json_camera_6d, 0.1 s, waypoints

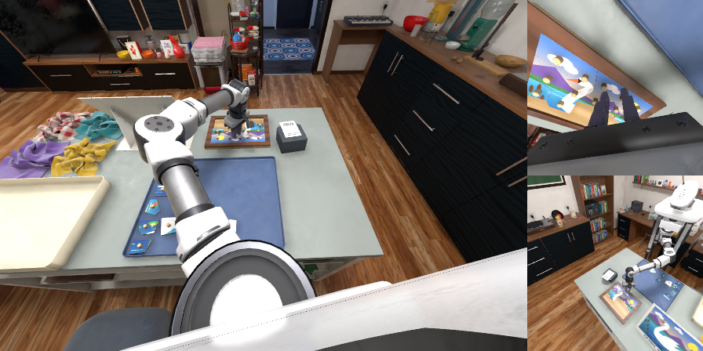R -128 -194 823, -17 48 86, -59 65 -48, 22. Base. Camera 611, 0 -60 -80
{"arm": {"position": [-0.128, -0.194, 0.823], "rotation": [0.793, 0.585, -0.173, -0.586, 0.653, -0.479], "gripper": 0.022}, "base": [0.000, 0.000, 0.000]}

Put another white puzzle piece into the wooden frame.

{"arm": {"position": [-0.164, -0.136, 0.779], "rotation": [0.984, 0.176, -0.011, -0.148, 0.793, -0.591], "gripper": 0.023}, "base": [0.000, 0.000, 0.000]}
